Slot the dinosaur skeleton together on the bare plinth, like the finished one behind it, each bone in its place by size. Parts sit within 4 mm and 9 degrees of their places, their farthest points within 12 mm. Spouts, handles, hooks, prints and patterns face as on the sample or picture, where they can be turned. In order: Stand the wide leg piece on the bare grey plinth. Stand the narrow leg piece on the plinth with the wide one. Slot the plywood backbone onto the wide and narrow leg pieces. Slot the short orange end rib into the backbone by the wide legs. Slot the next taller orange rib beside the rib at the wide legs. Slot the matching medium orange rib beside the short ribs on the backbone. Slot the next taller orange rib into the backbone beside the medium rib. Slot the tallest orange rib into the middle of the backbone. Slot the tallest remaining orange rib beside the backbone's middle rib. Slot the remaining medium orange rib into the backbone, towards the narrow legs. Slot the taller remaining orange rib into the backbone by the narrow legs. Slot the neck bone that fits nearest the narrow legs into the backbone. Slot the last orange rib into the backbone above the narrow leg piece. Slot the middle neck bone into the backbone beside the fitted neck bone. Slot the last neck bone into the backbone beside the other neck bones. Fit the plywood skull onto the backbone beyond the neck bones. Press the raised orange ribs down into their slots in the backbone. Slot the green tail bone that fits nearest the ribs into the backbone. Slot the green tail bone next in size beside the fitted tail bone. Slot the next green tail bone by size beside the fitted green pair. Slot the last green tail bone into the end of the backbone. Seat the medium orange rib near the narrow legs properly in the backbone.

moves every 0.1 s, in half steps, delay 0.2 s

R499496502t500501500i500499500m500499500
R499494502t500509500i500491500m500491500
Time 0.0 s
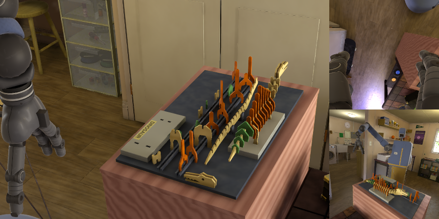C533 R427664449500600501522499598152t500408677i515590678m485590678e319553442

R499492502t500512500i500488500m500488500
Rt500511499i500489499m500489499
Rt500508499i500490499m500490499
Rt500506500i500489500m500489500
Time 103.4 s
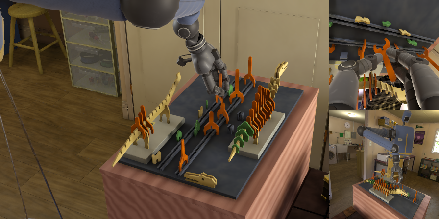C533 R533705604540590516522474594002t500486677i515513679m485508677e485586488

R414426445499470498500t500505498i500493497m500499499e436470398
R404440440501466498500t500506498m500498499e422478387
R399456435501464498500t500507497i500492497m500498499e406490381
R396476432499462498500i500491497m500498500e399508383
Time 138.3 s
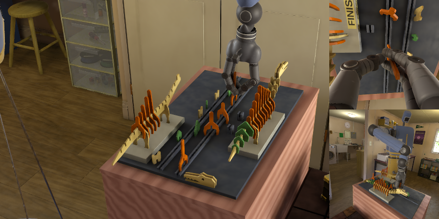C533 R550713611491600503415491552000t500491676i515505678m485505677e498585527

R496508501
R498508501
R498508501
hold
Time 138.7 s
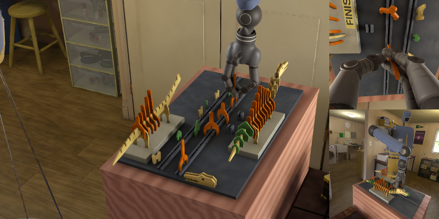C533 R550716611491600503415491552000t500491676i515504678m485505677e498587528

R496494501
hold
hold
hold
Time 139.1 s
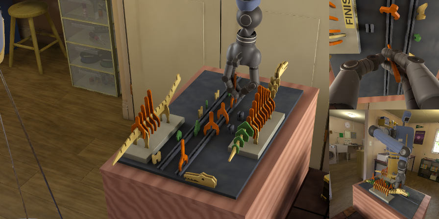C533 R551716611491600503415491552000t500491676i515504678m485505677e498587528

hold
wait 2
R498494501
hold
R498496499
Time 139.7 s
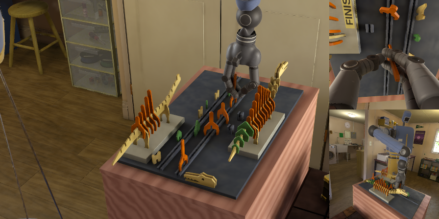C533 R550716611491600503415491552000t500491676i515504678m485505677e498587528

R498500499
R498502501
R499506502
R499506502
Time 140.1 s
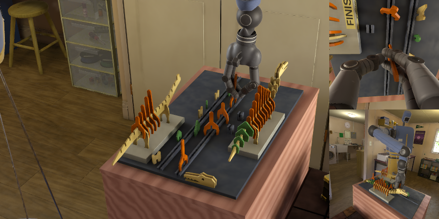C533 R551716611491600503415491552000t500491676i515504678m485505677e498587527

R496496501i500499500
hold
hold
Ri500500499
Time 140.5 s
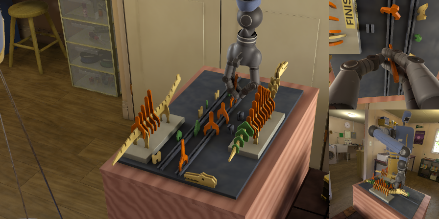C533 R551716611491600503415491552000t500491676i515504678m485505677e498587528

hold
hold
R496494501501498498500i500499500
R496490501500498494500
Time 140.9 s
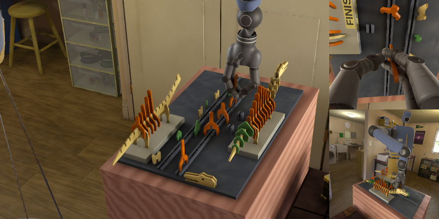C533 R551716611491600503415491552000t500491676i515504677m485505677e498587528

R496488499500498492500
R494490500499498490500i500499500
hold
hold
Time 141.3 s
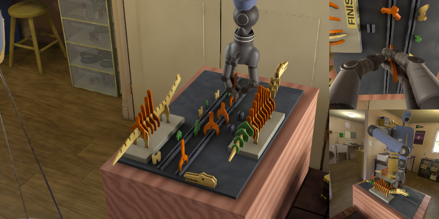C533 R550715611497600503414496550000t500491676i515504678m485505677e498586524

hold
hold
hold
R496496501500498500500
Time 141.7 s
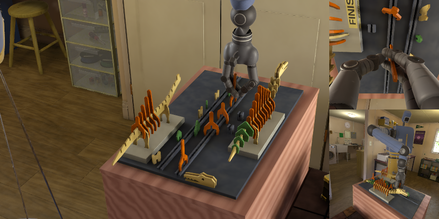C533 R550715611497600502414497550000t500491676i515504678m485505677e498586524

R499496502500494500500
R501496502499494498500
R499500502499496498500
R498504501
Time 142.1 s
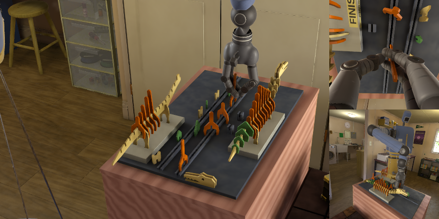C533 R551715611498600502412497548000t500491676i515504678m485505677e498585524

R498506501
R496506501
R496508501
R496506501
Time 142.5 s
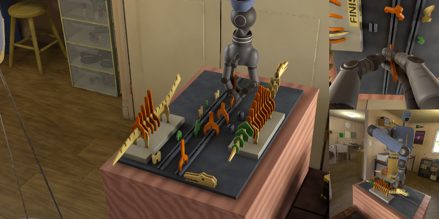C533 R551717611498600502412497547000t500491676i515504678m485505677e498586525

R497502503
hold
hold
R498498501
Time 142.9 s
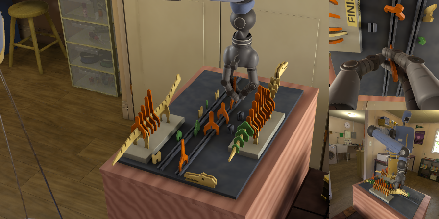C533 R551718611498600502412497547000t500491676i515504678m485505677e498587525

hold
hold
hold
hold
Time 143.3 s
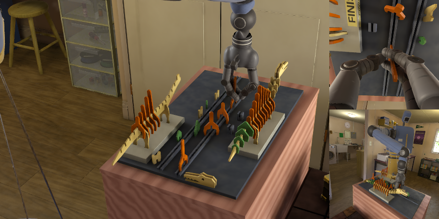C533 R551718611498600502412497547000t500491676i515504678m485505677e498587525

R496496501t500497500i500503500m500504500
R495496504t500491501i500511501m500511501
R493496504t500487501i500514500m500515501
R493496504i500515501m500514501
R493496504i500514501m500513501
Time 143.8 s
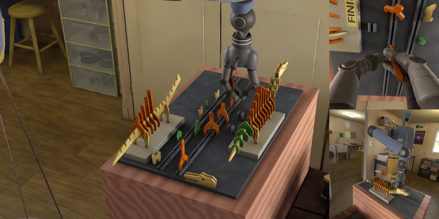C533 R550718611498600502412497547006t500483677i515511677m485512677e498587525

R491496505i500513502m500512502
R491496505i500513502m500512502
R491496507i500512503m500512503
R490494507i500513504m500513504
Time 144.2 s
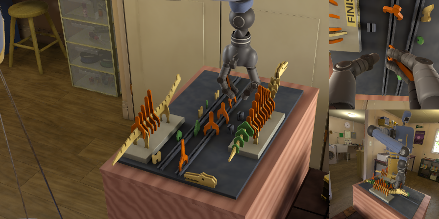C533 R550717611499600502412498547017t500477677i515517676m485516675e498587524

R496496501500500500500i500514504m500514504
R496500501m500515505
Ri500514505m500514505
Ri500514505m500514505
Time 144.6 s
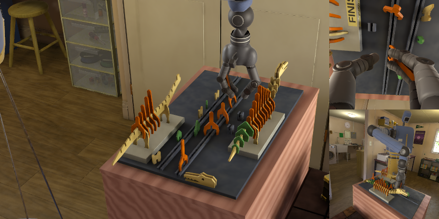C533 R550716611500600502412499547019t500477677i515519676m485519676e498586524

Rm500515505
Ri500515505m500515505
R491504505501498504500
R487504506i500516505m500516505
R486500508
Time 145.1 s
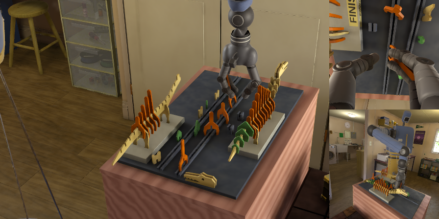C533 R550716611500600502412499547019t500477677i515519677m485519677e498586525

R486496508501500504500i500517505m500518506
R486494508i500518505
R486490508i500518505m500519505
R486490508
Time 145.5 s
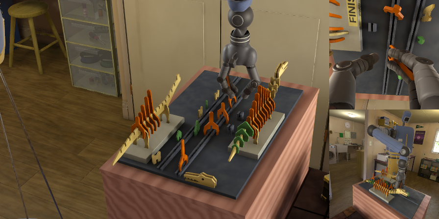C533 R550716611500600501412499547019t500477677i515519678m485519678e498586525

R484492509i500517504
R491492505i500507501m500506501
R496494501i500500499m500499500
Ri500495499m500495499
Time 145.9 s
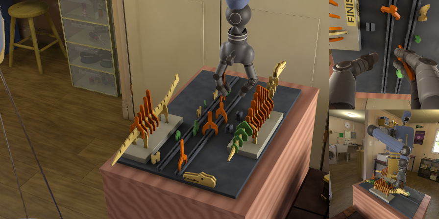C533 R547715613499600502412498547036t500477677i515535682m485536682e498585524

Ri500493498m500492498
Ri500491498m500490498
Ri500492498m500490498
Ri500493498m500491497
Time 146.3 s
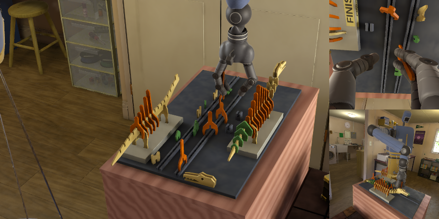C533 R547714613498600502412497547031t500477677i515530680m485531681e498586524

Ri500494498m500493497
Rm500495498
Ri500497499
hold
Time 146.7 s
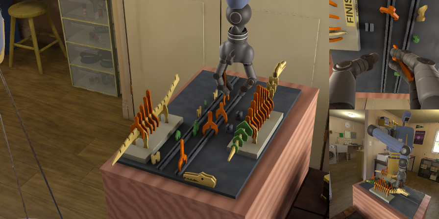C533 R547714613498600502412497547021t500477677i515521678m485521678e498586524

hold
hold
R498488509501500502500i500500501
R500480516i500501501m500501500
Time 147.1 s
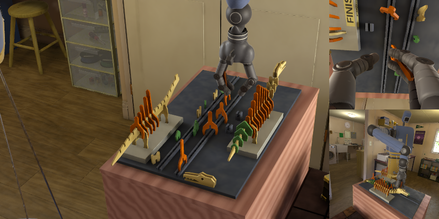C533 R547714613498600502412497547019t500477677i515519677m485519677e498586524

R504480530503502503500
R507484540503504503500i500501500
R510490551502504506500i500501500m500501501
R509494560502502508500i500501500
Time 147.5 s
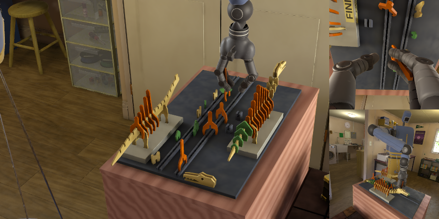C533 R548711617496600504412495548020t500477677i515520678m485520677e499585529

R510498566504504507500i500501500
R512500565504504507500
R512502563504504507500i500501500
R511502561504504505500e502514574
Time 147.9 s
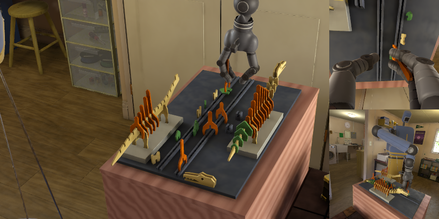C533 R551711631490599506414488550021t500477677i515521678m485521678e500588543

R507506554504504505500
R506510544503502503500
R504516530502502501500
R501516518501502502500m500500499
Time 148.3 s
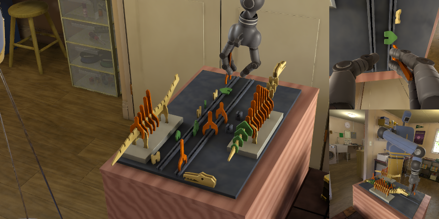C533 R554713643485598509416483552021t500477677i515521678m485521678e500591556

R499508511
R497500505
hold
hold
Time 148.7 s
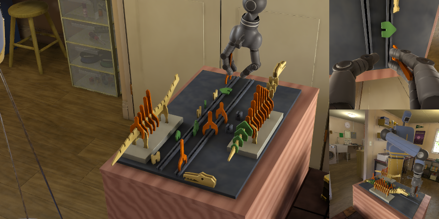C533 R554716647483598509417481552021t500477677i515521678m485521678e500593560

hold
R500494500498500494500
R504492499495498489500m500500501
R504492499494498487500
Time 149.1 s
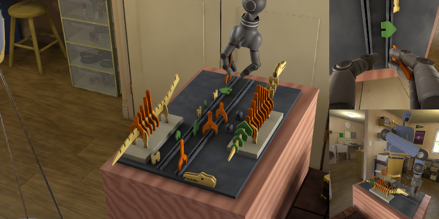C533 R554716647484598509417482553021t500477677i515521678m485521678e500593560

R502492499495498489500
Ri500499500
R498496501498500499500
hold
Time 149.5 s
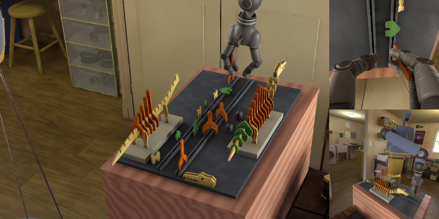C533 R556715646492600506415490552021t500477677i515521678m485521678e500590559

hold
hold
hold
R498502501m500500499
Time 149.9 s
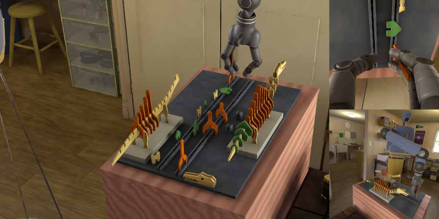C533 R556715646492600505415491552021t500477677i515521678m485521678e500590559

R498506501i500501500
R496508501
R496506501
R498506501
R498504501
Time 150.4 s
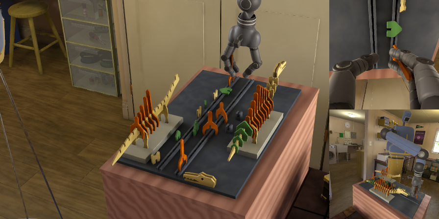C533 R556717646492600505415491552021t500477677i515521678m485521678e500592560

hold
R496498501m500500501
hold
hold
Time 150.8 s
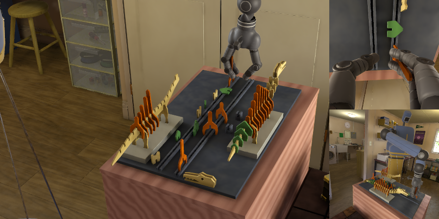C533 R556718646492600505415491552021t500477677i515521678m485521678e500592560

R498498501500502500500
R495498497500512500500
R492496494500526500500i500500501
R490496493499534498500
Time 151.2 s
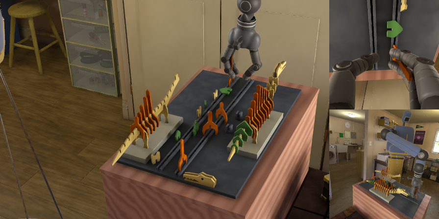C533 R556718646492600505416491554021t500477677i515521678m485521678e500593559

R490496494499534498500
R490496494500534500500i500501500m500499499
R489496497501534502500
R489496497500532500500i500503500m500498499
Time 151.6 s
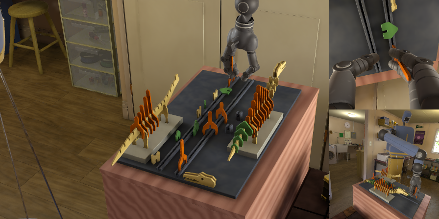C533 R555717644494600507432491573021t500477677i515519678m485522679e500596553

R488494495500532500500i500504501e501508487
R486494496500534500500i500505501
R487494497500534500500i500504501
R489498497500534500500
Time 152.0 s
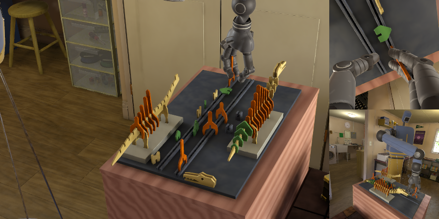C533 R553717643496600508453491588021t500477677i515520678m485522678e500597548

R489500497500534500500i500502501m500498500
R487498499501534502500
R487496499500530500500
R492496500500520500500
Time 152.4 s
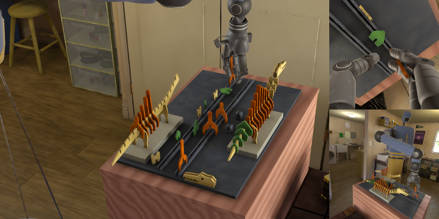C533 R551717642498600509477491597021t500477677i515522678m485520678e499600544

Ri500501500
Ri500499499m500501500
Ri500498499
R496498501500502500500
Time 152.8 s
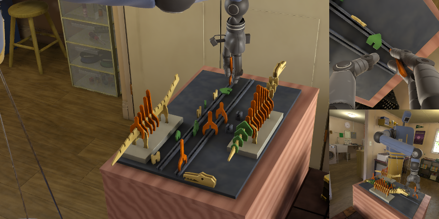C533 R550717642499600509489491599021t500477677i515523679m485520678e499601543

R492498502500514500500m500501500
R491498505499528498500
R489498505499534498500
R490496507500536500500
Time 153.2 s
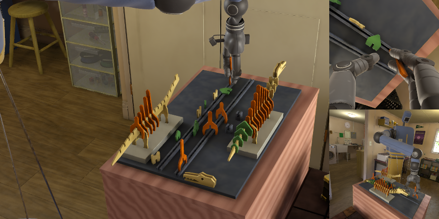C533 R549717642500600509500491600021t500477677i515522678m485521678e499603542

R490496509500536500500e500508506
R491496511500536500500
R491496511500534500500
R493498510500532500500
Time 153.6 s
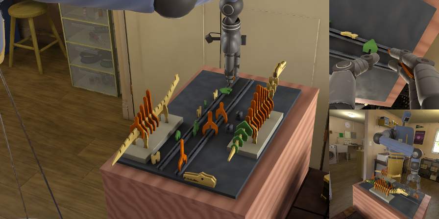C533 R547717644503600509528491596021t500477677i515521678m485521678e499604542

R493498512500526500500
R496498514500520500500
R499496511500516500500e500496515
R498496507500510500500e501490510
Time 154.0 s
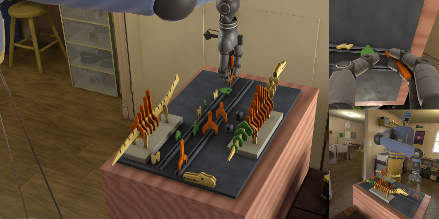C533 R546717646504600508547491588021t500477677i515521678m485521678e498607544

Re502492508
hold
hold
R500494506499502498500
